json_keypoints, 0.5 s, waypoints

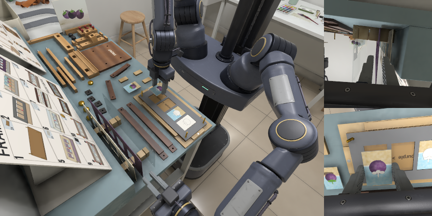R 336 -68 80, 0 -1 -100, 1 100 -1, 49. L 612 203 72, -1 -97 -26, 100 0 -3, 16. Base. Camera 742 344 634, -47 -44 -77, -74 67 7
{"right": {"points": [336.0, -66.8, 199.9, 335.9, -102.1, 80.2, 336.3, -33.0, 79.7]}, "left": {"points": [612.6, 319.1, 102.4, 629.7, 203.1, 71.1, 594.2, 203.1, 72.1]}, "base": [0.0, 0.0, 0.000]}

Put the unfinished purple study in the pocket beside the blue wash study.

{"right": {"points": [346.5, -10.3, 174.6, 346.1, -42.1, 54.5, 347.3, 21.9, 54.6]}, "left": {"points": [612.7, 319.4, 102.3, 629.8, 203.5, 71.0, 594.2, 203.4, 72.0]}, "base": [-0.1, 0.1, 0.000]}
